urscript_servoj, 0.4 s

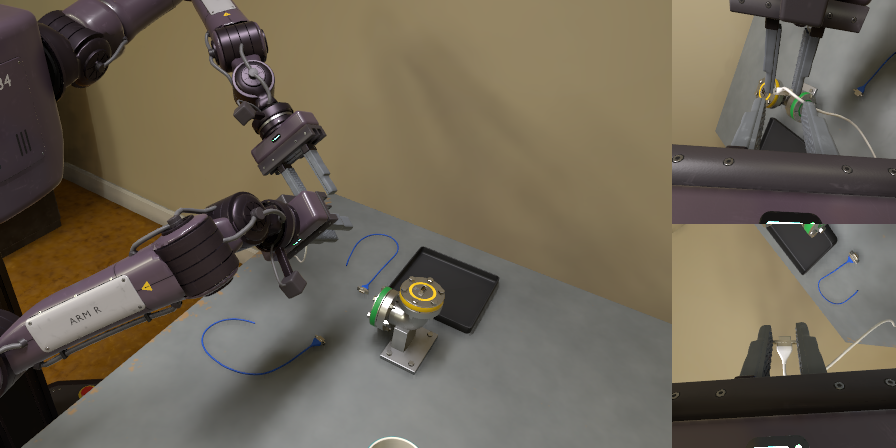R joints 46 -2 -31 81 -60 -32 -17, 584 188 217, 34 82 -46, -60 -18 -78, 23. L joints -18 107 16 131 -25 -11 49, 537 218 248, 75 -36 -56, -65 -22 -73, 35. Torso joints 703. Camera 819 -459 722, -28 76 -58, 92 39 7
servoj([0.7993, -0.0353, -0.5367, 1.4120, -1.0410, -0.5600, -0.3053]) # right
rq_move(203) # right
servoj([-0.3075, 1.8698, 0.2827, 2.2786, -0.4426, -0.1912, 0.8605]) # left
rq_move(174) # left
set_torso([0.703])

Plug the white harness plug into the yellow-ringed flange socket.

servoj([0.7974, -0.0334, -0.5369, 1.4124, -1.0407, -0.5588, -0.3067]) # right
rq_move(254) # right
servoj([-0.3537, 1.9020, 0.3017, 2.2628, -0.4079, -0.1959, 0.8672]) # left
